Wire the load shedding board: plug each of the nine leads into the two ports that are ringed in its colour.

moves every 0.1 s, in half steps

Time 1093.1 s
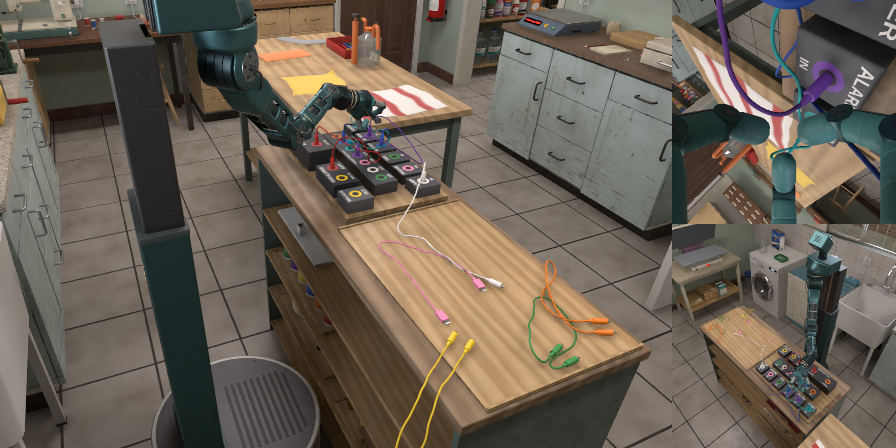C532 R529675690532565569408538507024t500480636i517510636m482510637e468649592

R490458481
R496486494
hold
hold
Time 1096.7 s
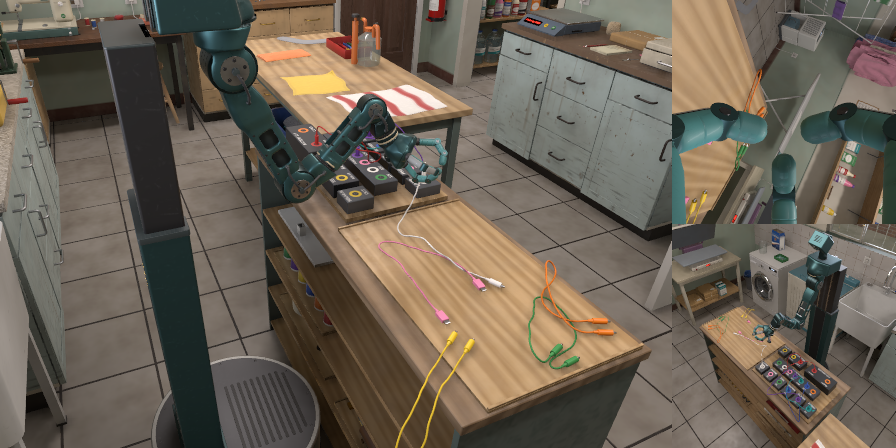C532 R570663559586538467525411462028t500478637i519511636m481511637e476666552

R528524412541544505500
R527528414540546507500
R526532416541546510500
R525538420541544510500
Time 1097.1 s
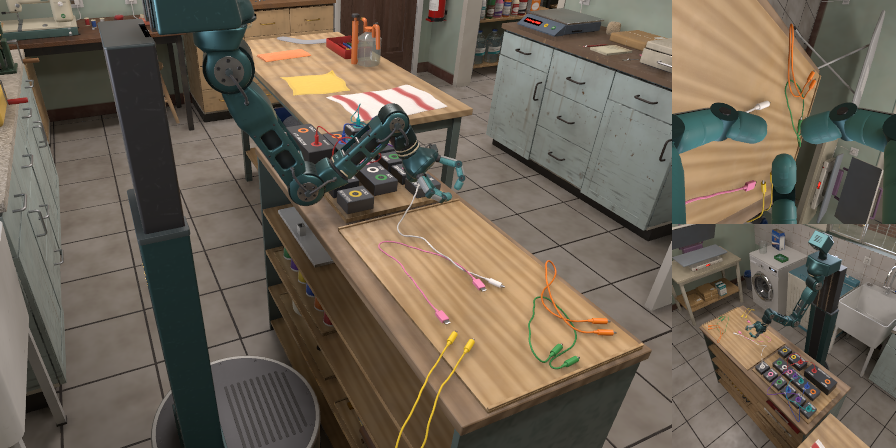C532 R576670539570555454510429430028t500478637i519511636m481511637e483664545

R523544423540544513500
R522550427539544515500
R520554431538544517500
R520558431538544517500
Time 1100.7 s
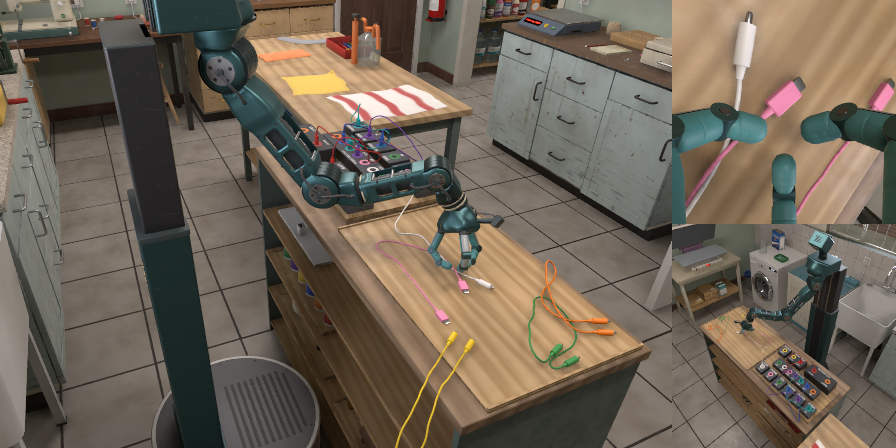C532 R575699506502589455416477451028t500478637i519511636m481511637e494656531

hold
hold
hold
R499504491514512497500t500495500i505503500m495503500
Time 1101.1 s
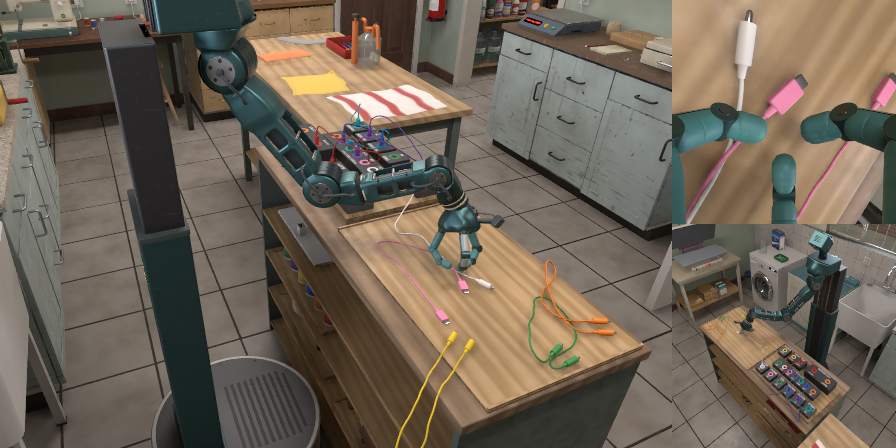C532 R575699506501590456415478452028t500478637i519511636m481511637e495656532

R503508482526524495500t500494500
R502508477530528494500
R502508477532526495500
R502510477532526495500
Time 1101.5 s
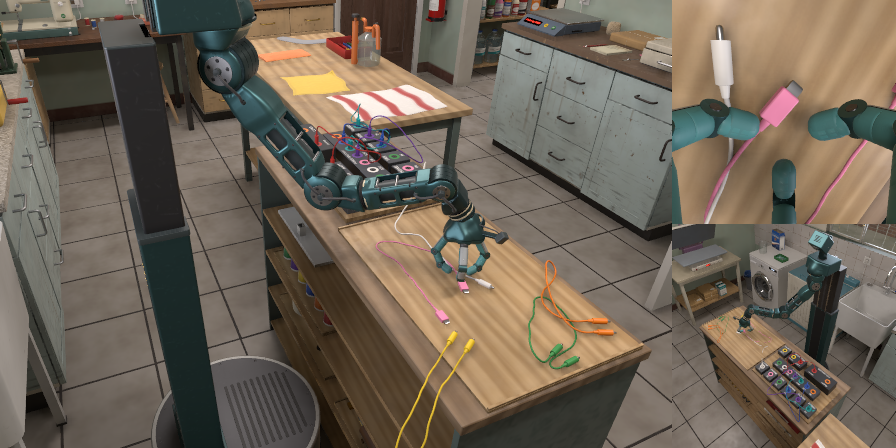C532 R575701502498598478406491467039t500472637i524514636m476514637e496654526

R502510479530528494500
R502508479530528494500
R501512481528524494500
R501520487517514496500
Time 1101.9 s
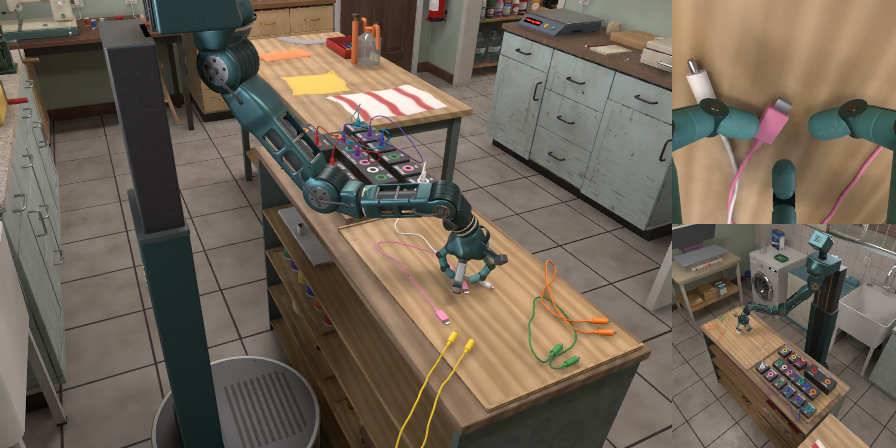C532 R576704498500600500401500485040t500471637i524514636m476514637e497652519

R500526496
R500520500500500500500
R499512502
R504506501
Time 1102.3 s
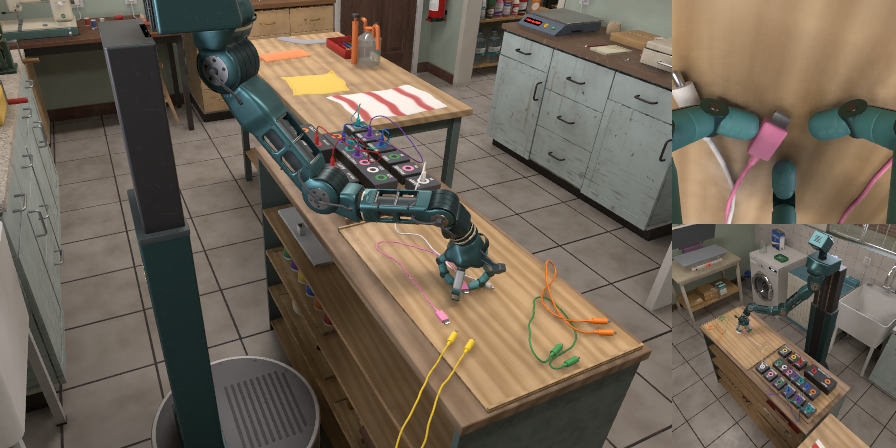C532 R576708498500600500401500486040t500472637i524514636m476514637e496652518

R506502502
R504500512
R498500521
R498502516
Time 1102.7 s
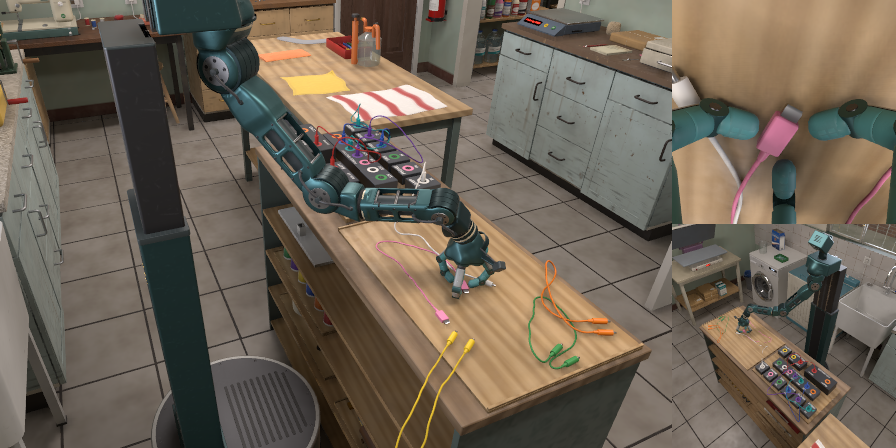C532 R576708501500600500401500486040t500472637i524514636m476514637e496653519

R500502506t500504500i498499500m503498500
Rt500507500i496498500m505497500
hold
Ri496498500m505497500
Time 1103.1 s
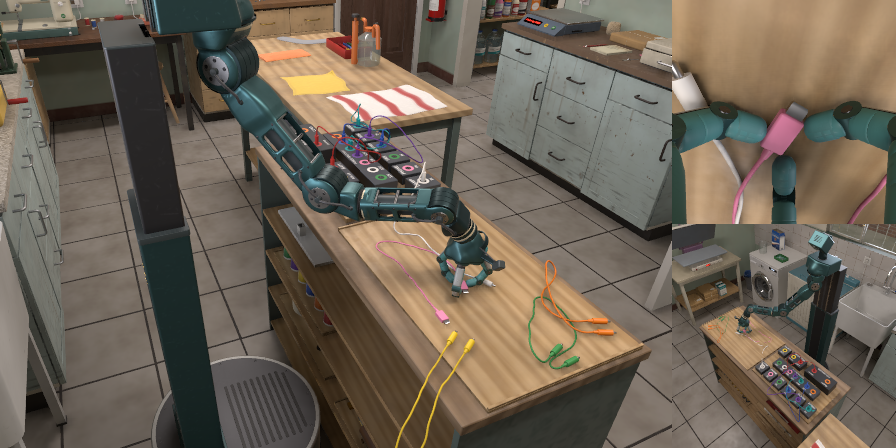C532 R576708501500600500401500486030t500478636i521512636m480511637e496653520

Rt500503500i496498500m505497500
Ri496498500
Rt500503500i496498500m504497500
Rt500498500i501500500m504497500
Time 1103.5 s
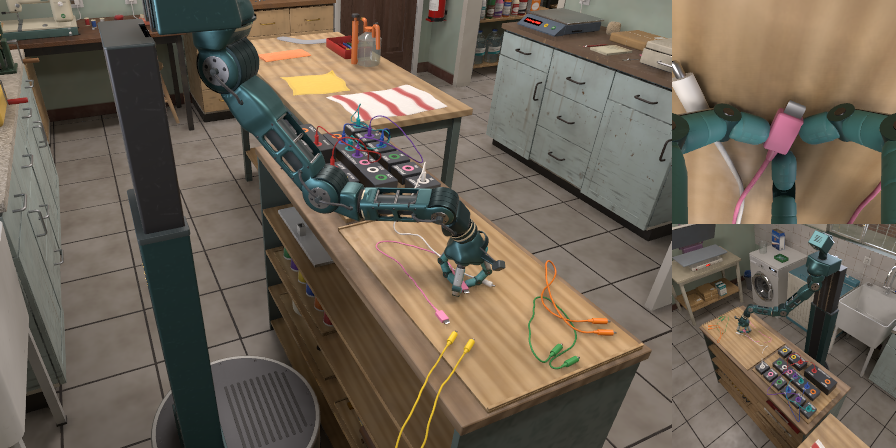C532 R576708501500600500401500486022t500480637i518510637m485509637e496653520

Rm504497500
Rm505497500
R500502500m505497500
Rm504497500
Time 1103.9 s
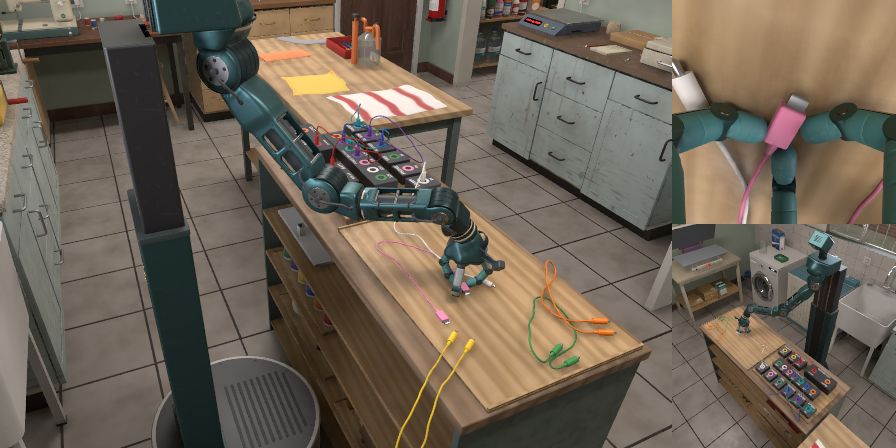C532 R576708501500600500401500486021t500477636i519511636m490506637e496653520

Rm505497500
Rt500503499i498499499m501499498
R500502500t500505498i495497497m503498497
Rt500507497i493496496m504497495
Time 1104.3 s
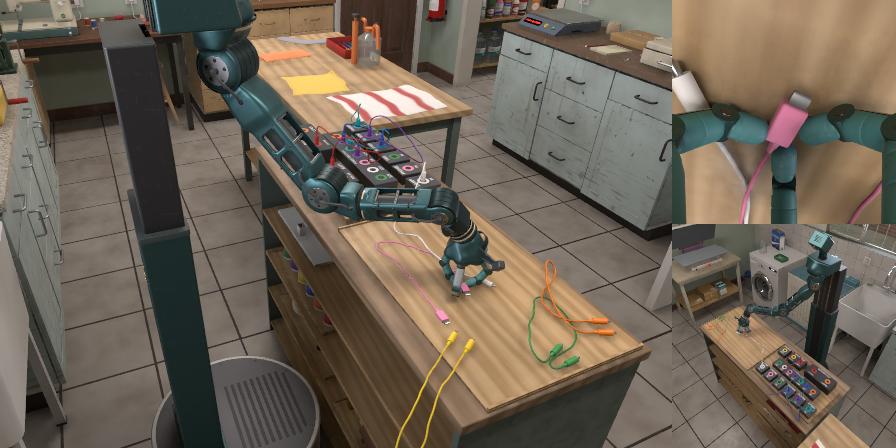C532 R576708501500600500401500486017t500479636i517510635m492505636e496653520

R500500500t500506497i493496496m506497495
R500492500m506497496
R500484500t500506498i495497498
R500472500
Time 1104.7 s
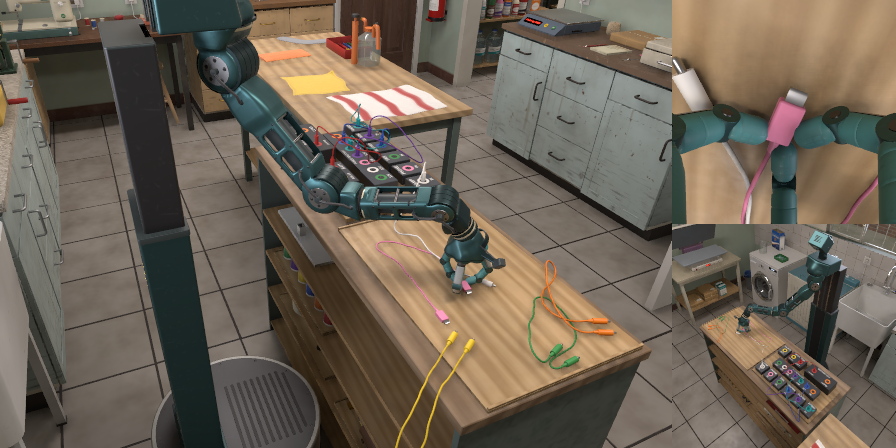C532 R576706501500600500401500486014t500479636i515509635m493504635e496653520

R500466500t500507497
R500478500
R500492500
hold
hold
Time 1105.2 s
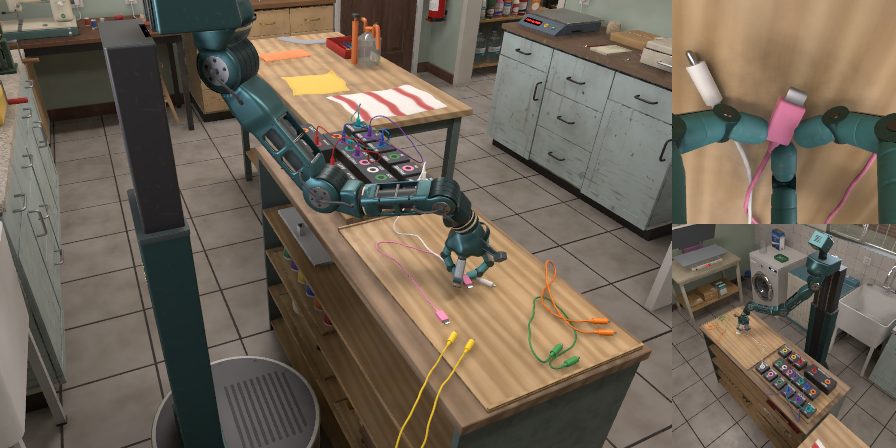C532 R576702501500600500401500486014t500479636i515508635m493504635e497653520

R513492516496482499500
R526484532491462495500
R538484547490452494500
R544492558490448494500
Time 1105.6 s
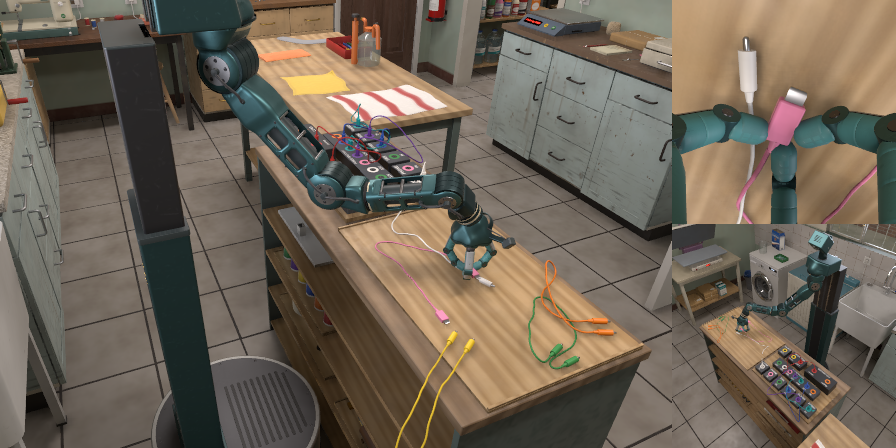C532 R581700507503600495407501463014t500479636i515508635m493504635e500650522

R551498563488446493500
R551506563488446491500
R547514557490448492500
R541522550490452494500
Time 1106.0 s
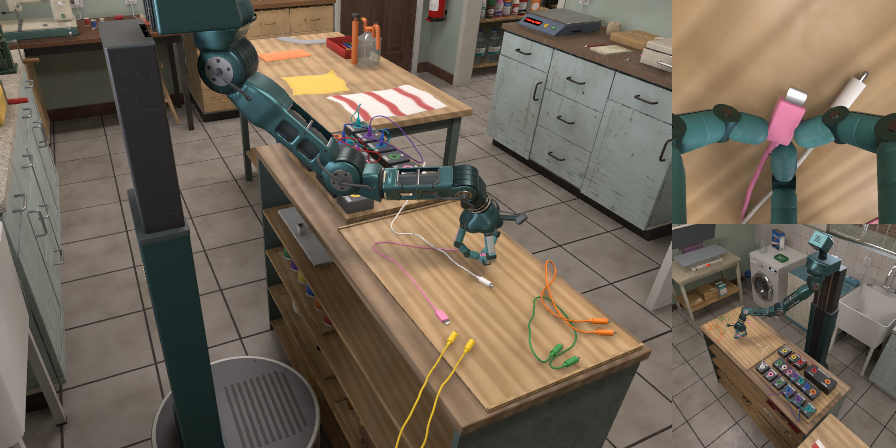C532 R592701520511599490429501429014t500479636i515508635m493504635e508643526

R529524535491464495500
R517524522495478496500
R509520510499488497500
R504514501
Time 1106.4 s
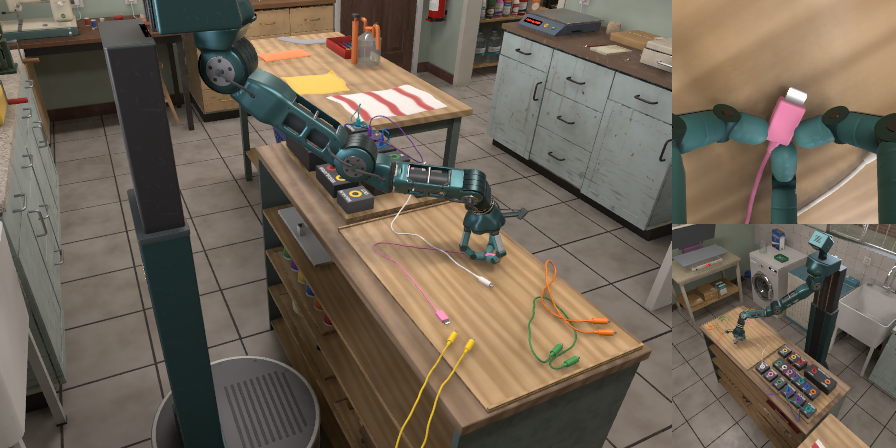C532 R597706526516598488444499417014t500479636i515508635m493504635e514636528

hold
hold
hold
hold
Rm504498497
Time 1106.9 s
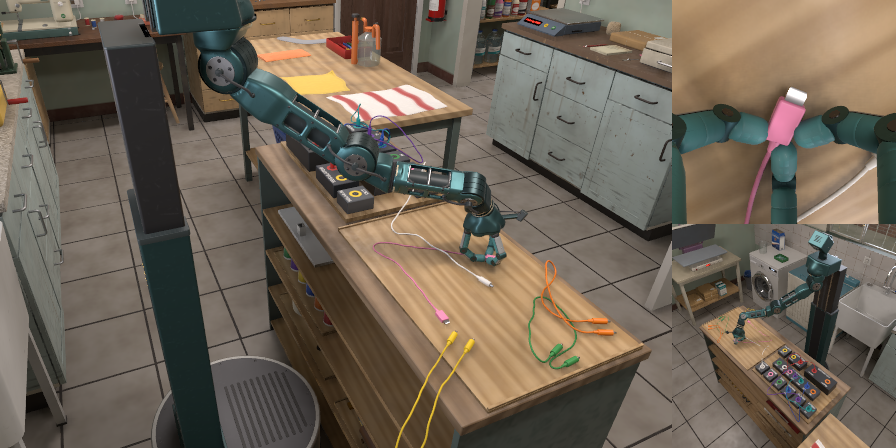C532 R597707525517598488445499417014t500479636i515508635m493504635e514636527

Rt500502499i501500500m496502500
Rt500497500i506503501m488507501
Rt500496500i507504502m485509502
Rt500495500i507504502m485508502
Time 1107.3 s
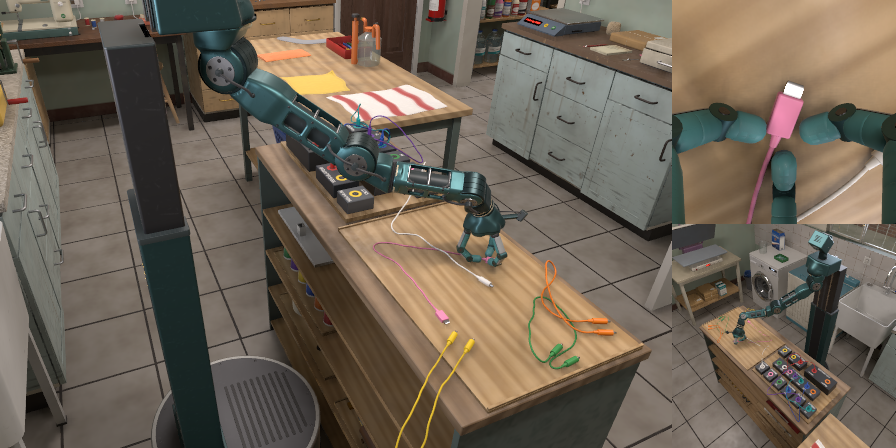C532 R597707525517598488445499417028t500476637i520511636m482510636e514636527

Rt500497500i504502501m492504501
Rt500499500m498501500
hold
R499494502
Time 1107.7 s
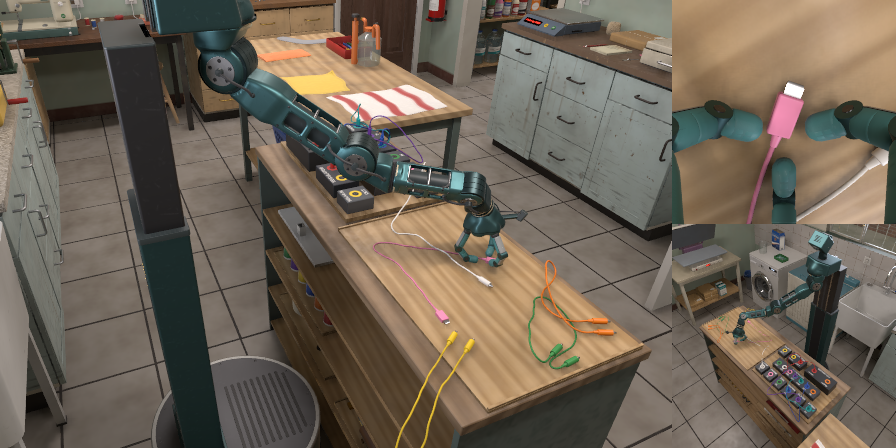C532 R597707525517598488444499417035t500474637i522513637m478513636e514636527

R499482502
R494470504493484497500t500502500i499499499
R485462511478454489500t500504499i496498498m503498499
R476464518468430483500t500501500i499500500m501500500
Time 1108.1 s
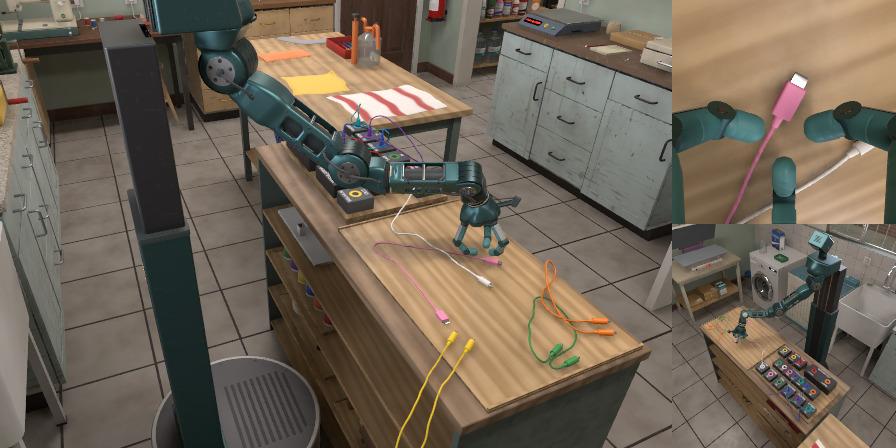C532 R595700527525595483465492407031t500477636i520512636m479512636e510641529

R471478521463422484500t500502499i497498499m503498499
R476490518471436487500t500500501i499500501m501499501
R490498509485468494500t500501499i498499499m502499499
Rt500500501i500500501m500500501
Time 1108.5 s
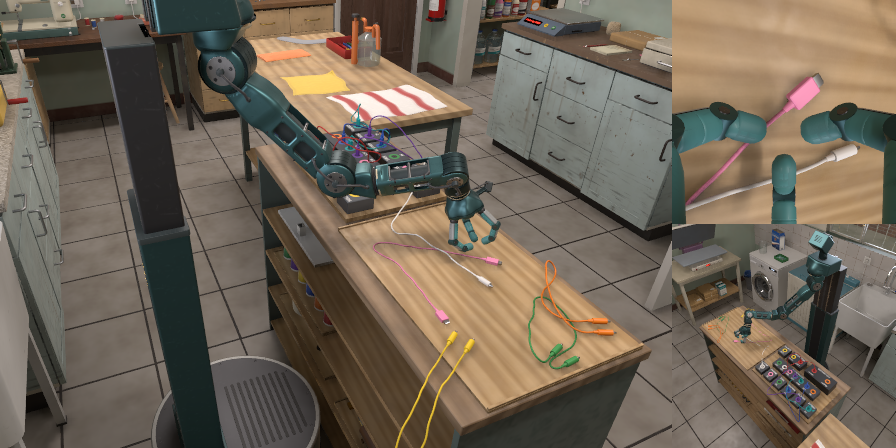C532 R592697530540589479499477403028t500477636i519511636m481511636e503649532

hold
hold
R524516488500492500500
R544534476500484500500
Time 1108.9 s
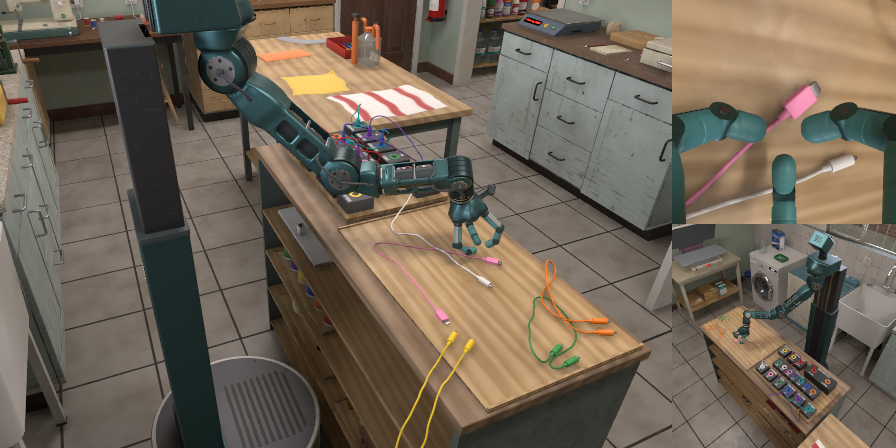C532 R595700528541589480503477403029t500477637i519511637m480511637e505647531

R534538479
R514532492
R503524499
R497514501
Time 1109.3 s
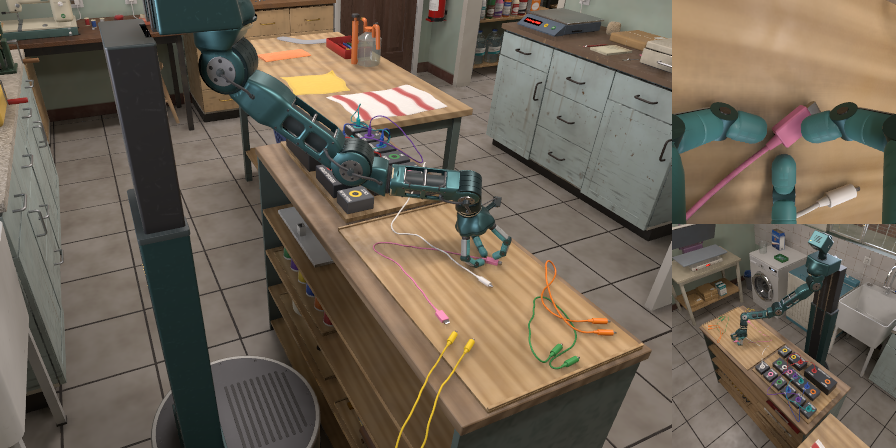C532 R599706526541589481506477403028t500478637i519511637m481511637e511640529

hold
R497508501
hold
hold
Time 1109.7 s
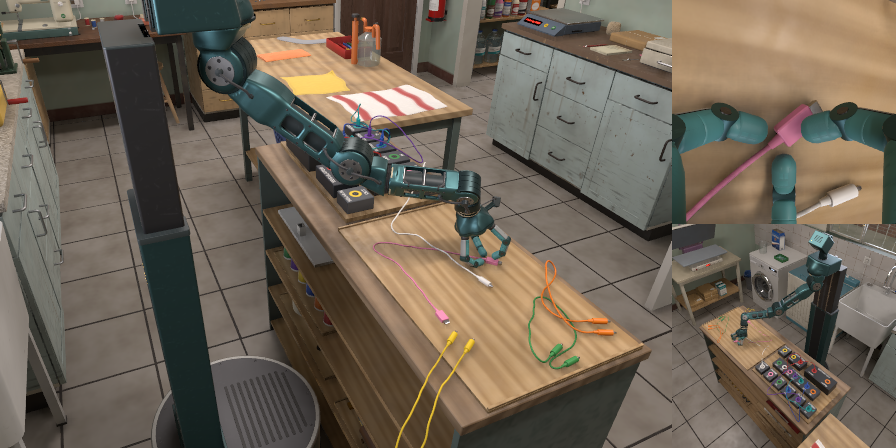C532 R598706526541589482506477403028t500478636i519511637m481511636e511640529

R500506500
Rt500502500i497498499m502499500
Rt500504500i495497499m504498500
hold
R498504499t500504500i496498500m504498500
Rt500503501i496498501m504498501
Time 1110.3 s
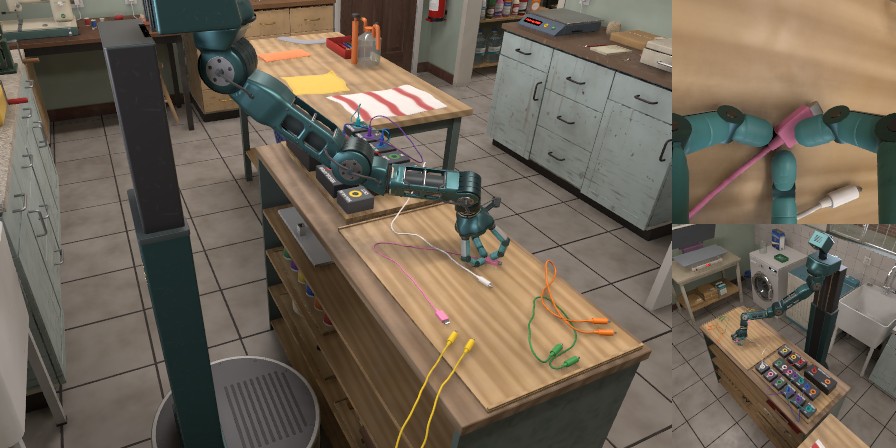C532 R598707526541589482506477403018t500482636i515509636m485509636e511640529

Rt500503501i496498501
Rt500503500m503498500
Rt500501499i497498498m502499498
Rt500503497i494496496m505497496
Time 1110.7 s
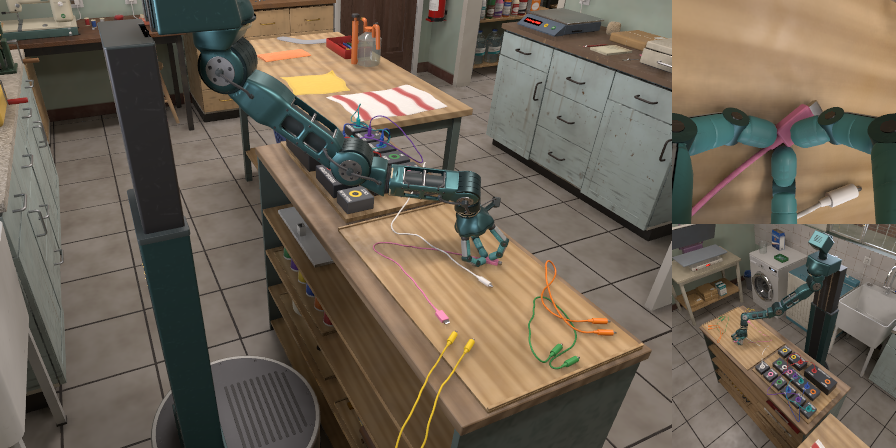C532 R598707526541589481506477403012t500485636i512507636m488507636e511640529

Rt500506496i491495494m508495494
hold
R500498500t500506497i496498499m508495495
R502492501i498499500m505497498
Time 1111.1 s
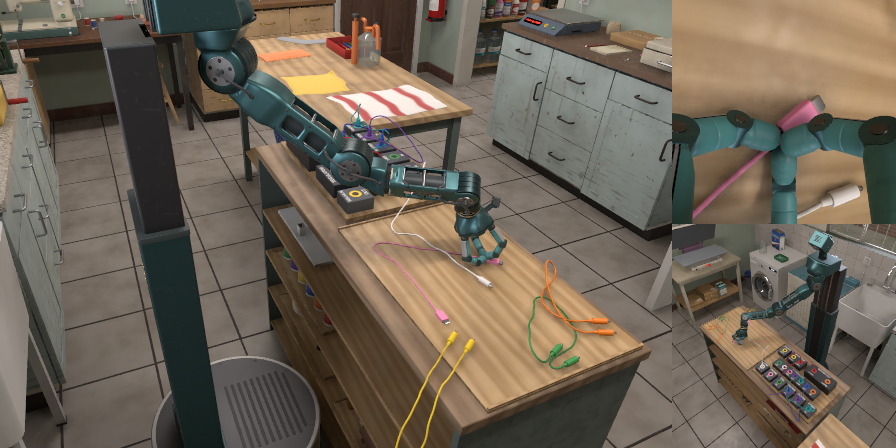C532 R598707526541589481506477403003t500488635i506503632m491505634e511640529

R502486501t500503499i499499500m504498498
R500482500
R497480501t500503498i498499499m505497497
R498474499
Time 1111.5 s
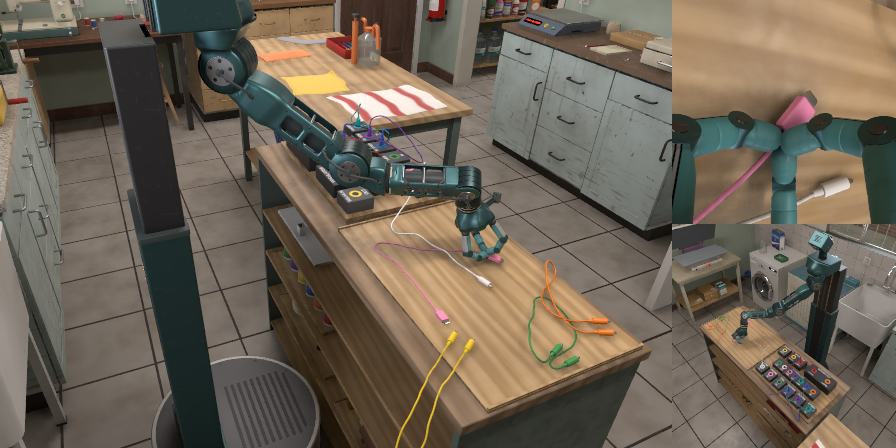C532 R598703526541589482506477403002t500489635i506503633m491505635e510641529

R500468500t500503499
R500466500
R500478500
Rt500503498i497498499
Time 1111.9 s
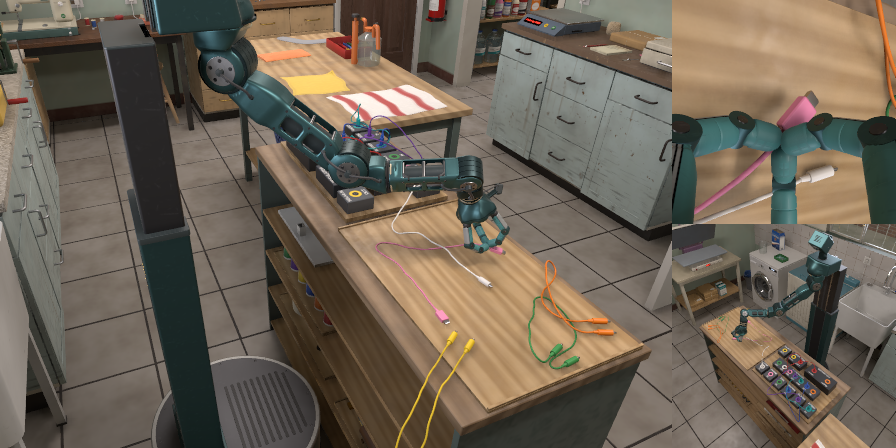C532 R598697526541589482506477403002t500489635i506503633m491505635e510641529

hold
hold
hold
R500478506496488500500t500506497i494497496m509495494
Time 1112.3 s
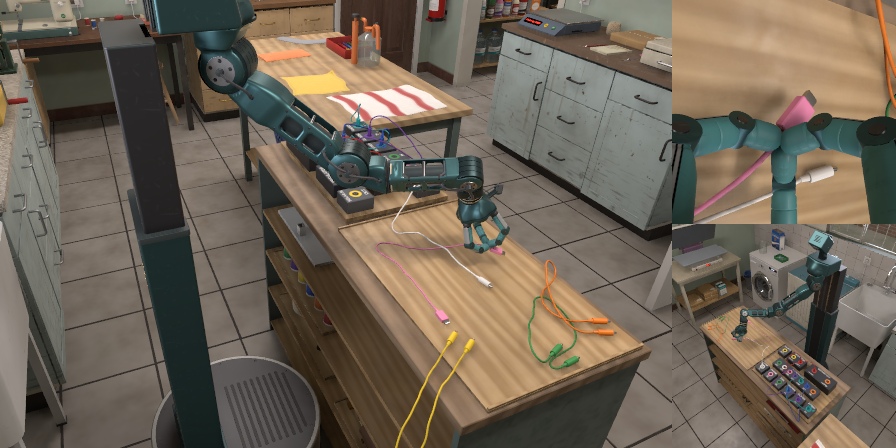C532 R598697526541589482507477403002t500489635i506503634m491505636e510641529

R501458513487476501500t500508495i492495494m511494492
R500450522475464499500t500509494i491495493m512493490
R499454530467456498500m512493490
R497458535462454494500
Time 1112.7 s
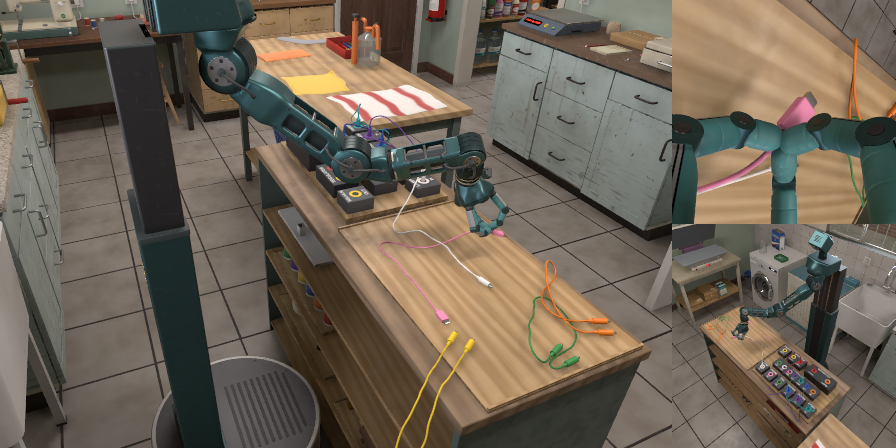C532 R598687530547585478529461413001t500490636i505503634m491505636e511640533

R498458538458454488500
R497460535456456485500t500509494i490494493m513492490
R497462535457460483500i491495493m512493490
R497464535457460483500
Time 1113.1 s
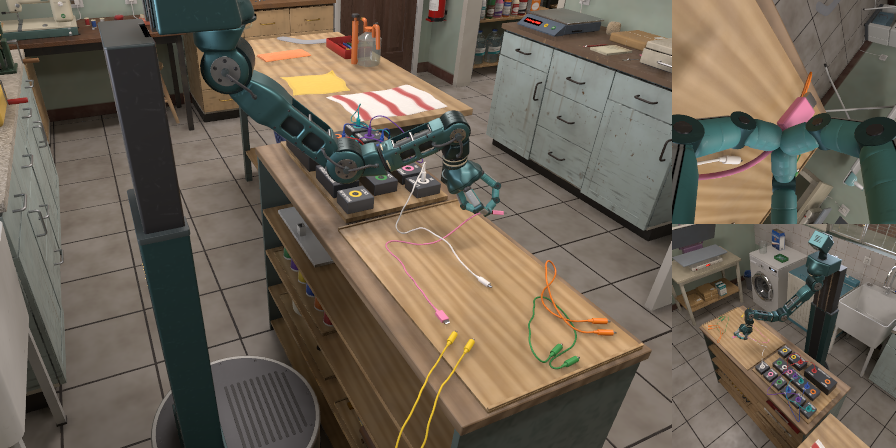C532 R598677539567569471549430448001t500490636i505503634m491505636e507645541

R496466537457458483500m513493490
R493470540456458487500
R489472545456458492500
R489474551455458493500
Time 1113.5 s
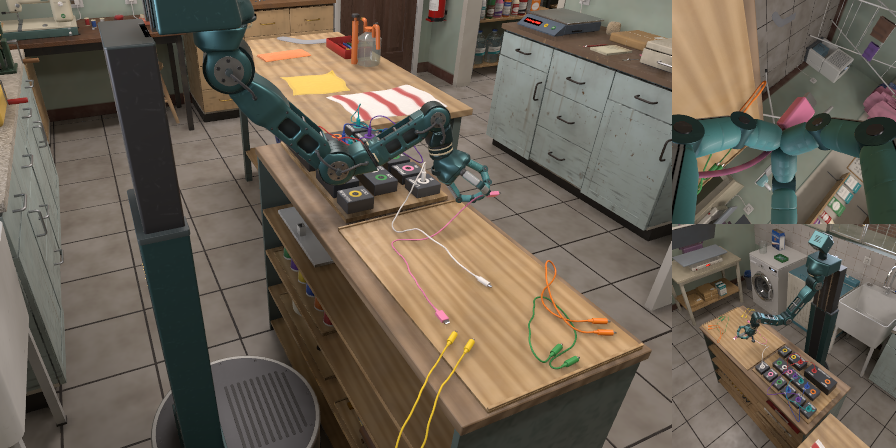C532 R597670549581553475553415491001t500490636i505503634m491505636e501650549

R487476555454456497500
R484480558455456500500
R482482564457458500500
R477486570457458500500
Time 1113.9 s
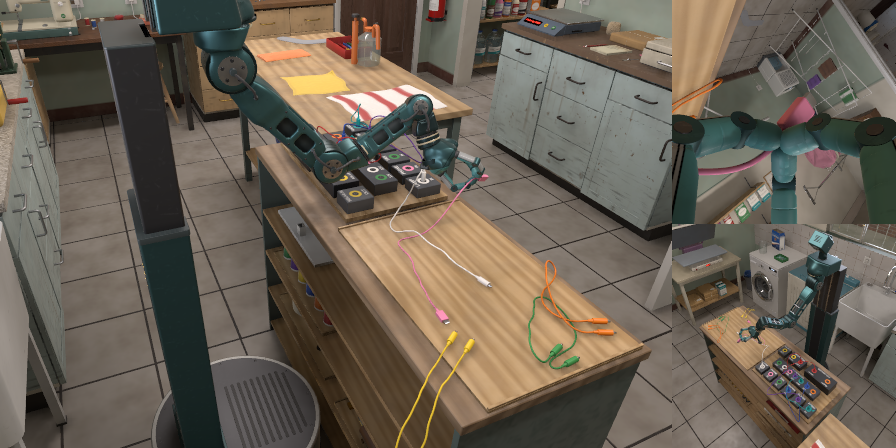C532 R594665562588546486548420536001t500490636i505503634m491505636e496653556

R474488578457456500500
R471492585457456500500
R466494592458456499500
R463498595459454495500
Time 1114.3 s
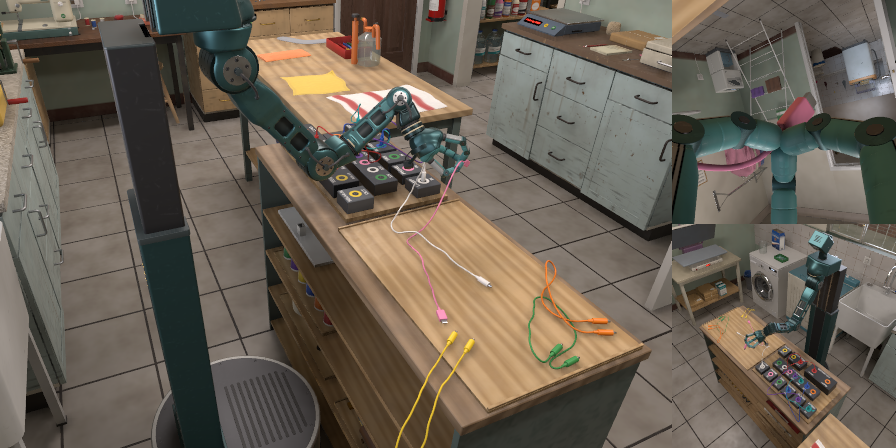C532 R587664582590544502528438573001t500490636i505503634m491505636e489656563

R463500595462454492500
R461504596462452492500
R460506592463452490500
R460506587463452490500
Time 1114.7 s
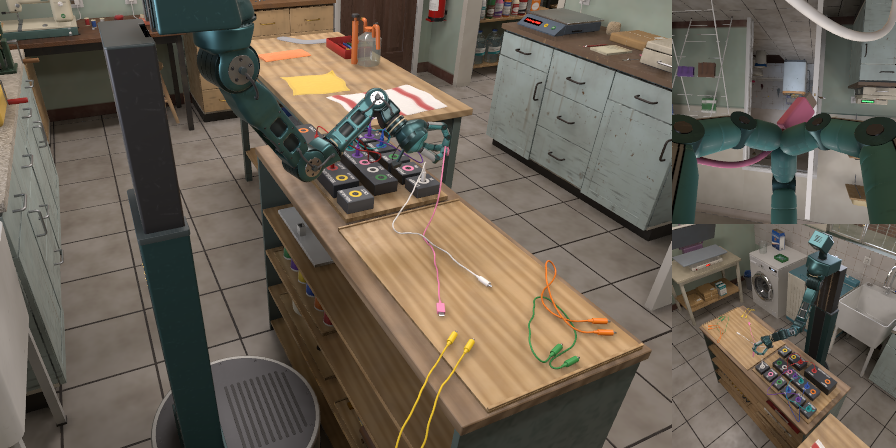C532 R578664603588541523494462592001t500490636i505503634m491505636e481659567

R459508583461454491500
R460512577459456490500
R460514570459456490500
R456520564458458492500
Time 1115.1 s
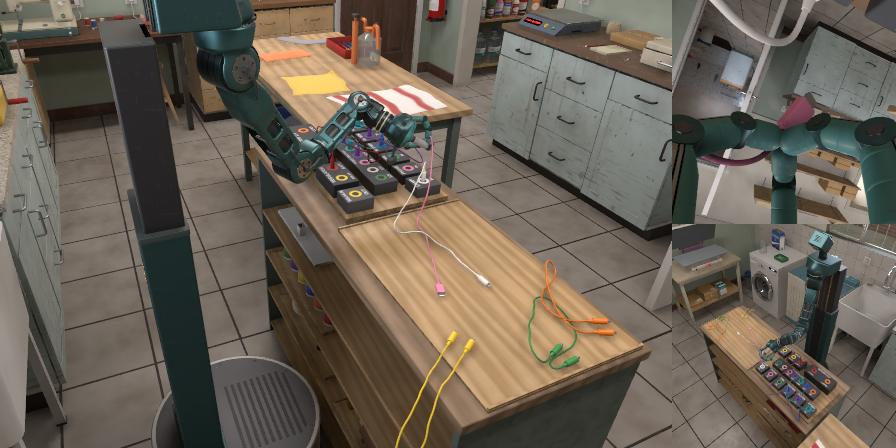C532 R569667620581546538461493592001t500490636i505503634m491505636e474661569

R453526559456460492500
R455532555453460493500
R458538548453464495500
R473540530460472497500
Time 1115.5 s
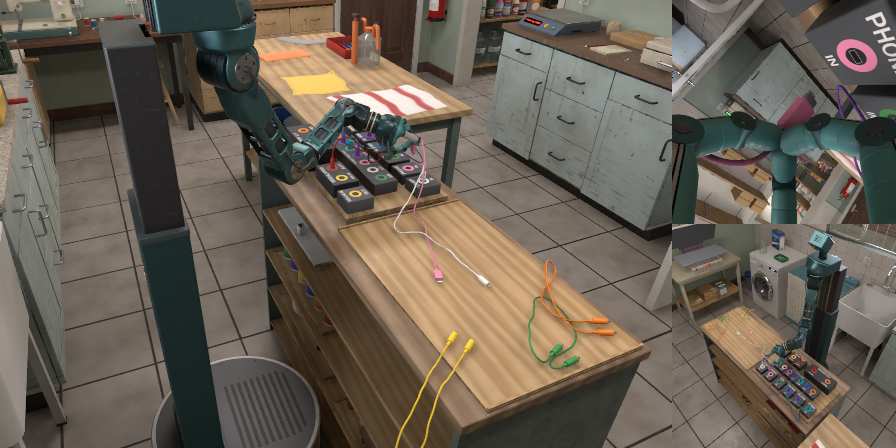C532 R559675632572556541438525574001t500490636i505503634m491505636e469663570

R488538515468482500500
R497524503482492502500
hold
hold
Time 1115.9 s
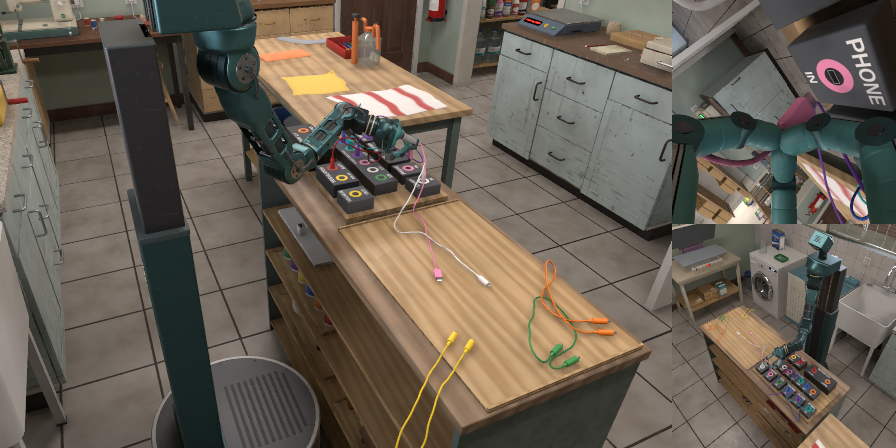C532 R558679633569561538433533567001t500490636i505503634m491505636e468663570

hold
R495518490497500507500
R490532481496502516500
R495526490498502512500
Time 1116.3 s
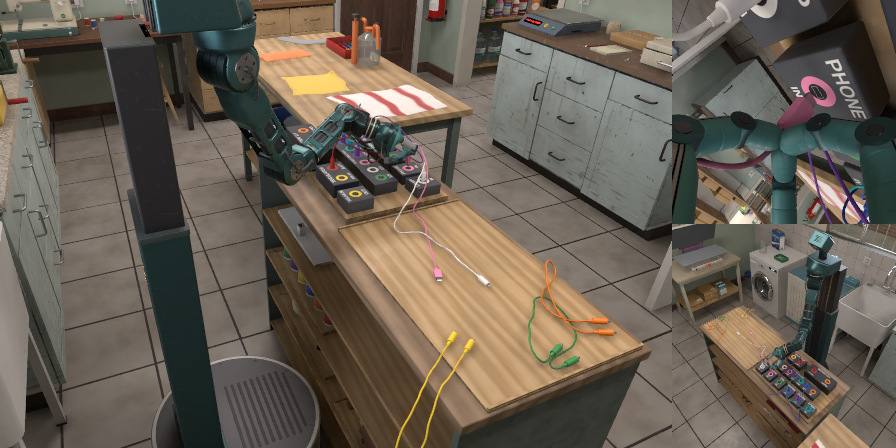C532 R557683631566566537432530567001t500490636i505503634m491505636e468663569

R501514503
R505508508
R505506508
R505506508
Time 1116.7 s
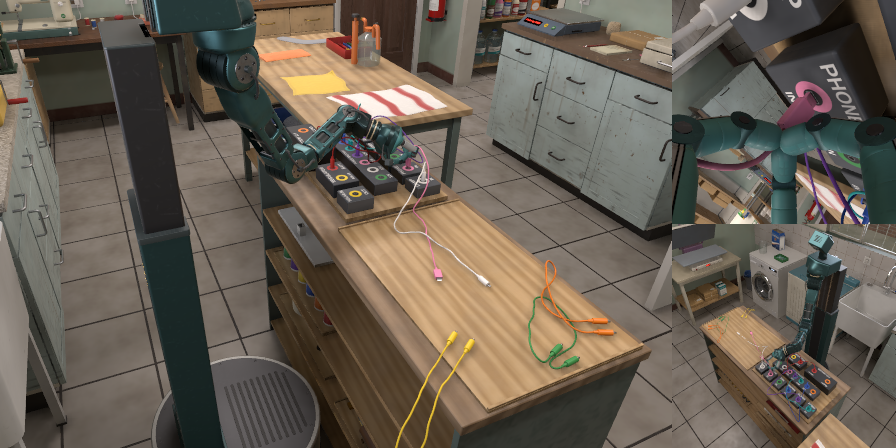C532 R558686632565567537432529567001t500490636i505503634m491505636e469663571

R505506508
R503504508
R502504505
R501506503
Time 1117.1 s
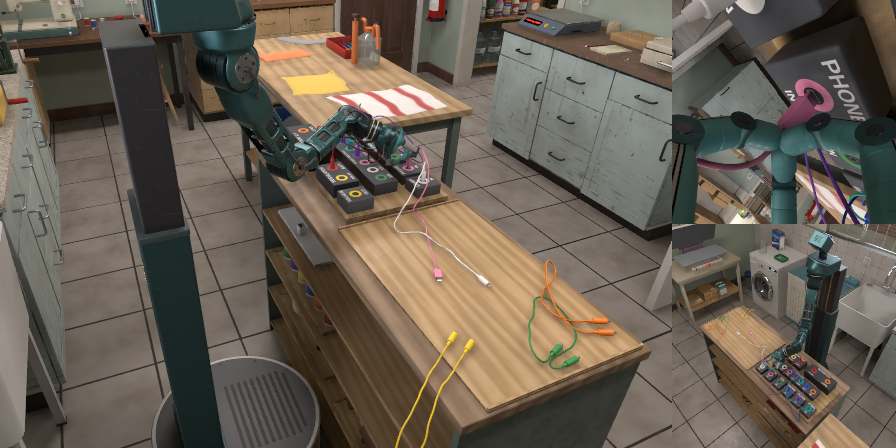C532 R559686633565567537432529567001t500490636i505503634m491505636e470662572

R500508500t500510492i489494491m514492488
R499508497t500511492i488493490m516491487
R499510497t500513491i486492488m517490485
hold
hold
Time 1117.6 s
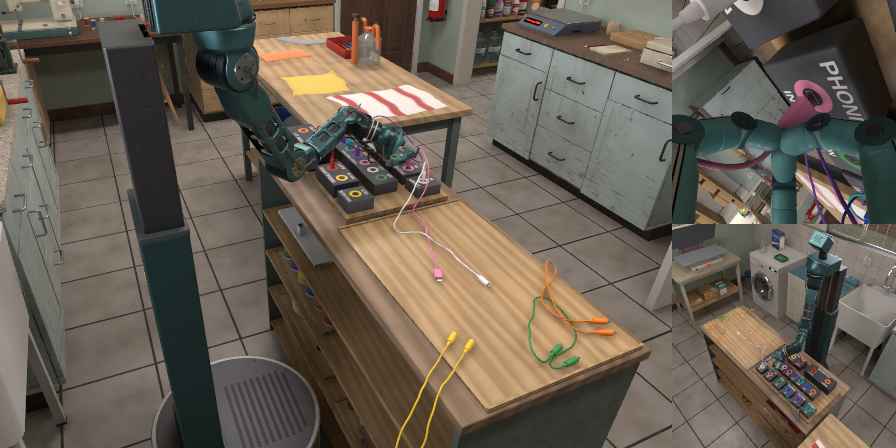C532 R558686633565566537432529567001t500490636i505503634m491505637e469662572

R501510498
R501512498
R501514498
hold
hold
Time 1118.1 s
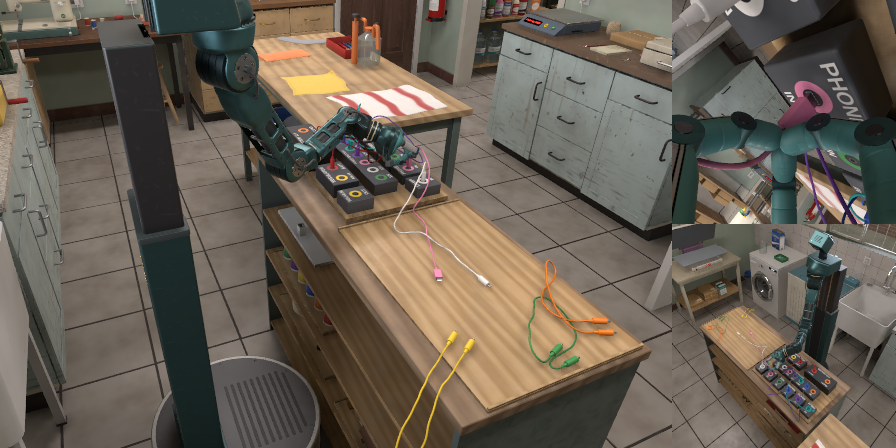C532 R558686633565566537432529567001t500490636i505503634m491505636e469662571

R499518497t500517486i481489482m522487478
R497520497t500518485i480489480m524486476
R497526497
R498530499
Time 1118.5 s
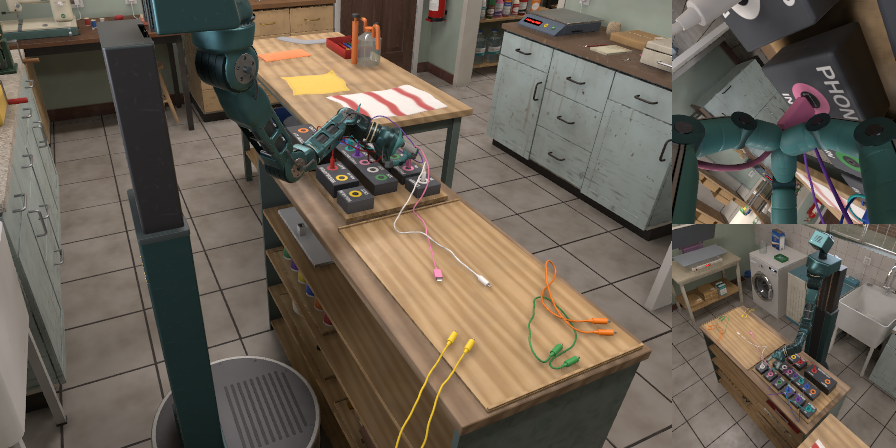C532 R558687633566566537432529567001t500490636i505503634m491505637e469662571

hold
hold
R501518498
R501512498
